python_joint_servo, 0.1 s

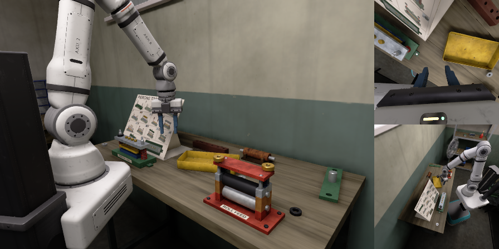R joints 36 8 135 1 38 -44, 339 -199 157, 0 1 -100, 14 -99 -1, 42. Torso joints 540. Base. Camera -494 -453 402, 95 20 -25, 20 -98 -5
arm.servo_j([0.622, 0.131, 2.359, 0.010, 0.659, -0.769])
arm.gripper.move(0.042)
torso.move(0.540)
base.move(0.000, 0.000, 0.000)

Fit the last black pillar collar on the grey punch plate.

arm.servo_j([0.768, 0.185, 2.318, -0.005, 0.645, -0.841])
